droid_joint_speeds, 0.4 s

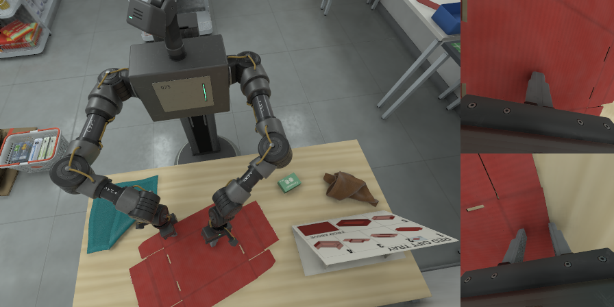R joints 93 19 -109 87 -67 -2 51, 580 -147 22, 12 4 -99, -94 -30 -12, 40. L joints 90 8 -112 73 -46 -7 -3, 662 18 17, 36 -28 -89, 28 -88 38, 0. Torso joints 682. Base. Camera 756 98 995, -45 5 -89, 15 99 -2

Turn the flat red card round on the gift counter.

[0.03, 0.00, 0.02, 0.01, -0.03, 0.02, 0.01, 0.64, 0.00, 0.00, 0.00, 0.00, 0.00, 0.00, 0.00, 1.00, 0.000, 0.000, 0.000, 0.000]
